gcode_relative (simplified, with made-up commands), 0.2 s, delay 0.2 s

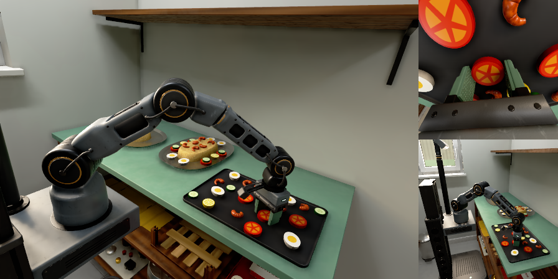R 414 -428 18, 0 0 -100, 42 91 0, 52. Base. Camera -196 -584 495, 78 51 -38, 57 -82 8

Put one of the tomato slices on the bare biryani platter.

G91 G1 X0.0 Y0.0 Z0.0 A0.0 B0.0 C0.0 S47.4
